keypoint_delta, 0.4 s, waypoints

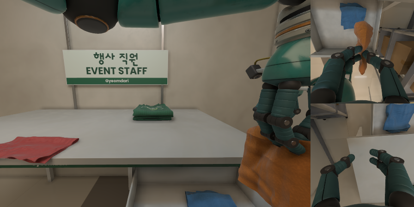R 386 113 326, 0 100 10, -100 0 1, 35, tips 0 -27 146, 12 25 147, -12 25 147. L 219 82 155, 6 100 0, 100 -6 -1, 0, tips 0 8 146, 12 -8 148, -12 -7 147. Base. Head 0 9. Camera 1021, 0 15 99, 100 0 0

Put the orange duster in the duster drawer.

R500500500505501499496501499t500501500i500500500m500500500 L524521477504499499504499500t500473484i500524487m500519490 E499500
